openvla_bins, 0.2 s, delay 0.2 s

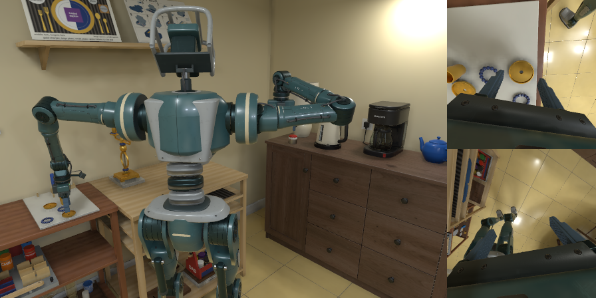R 245 -92 1306, 1 96 29, 99 3 -14, 110. L -724 265 1396, 2 96 29, 42 25 -87, 69. Base. Camera 696, -2 -96 -28

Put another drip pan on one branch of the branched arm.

128 128 128 128 128 128 255 128 141 132 128 128 128 161 128 128 128
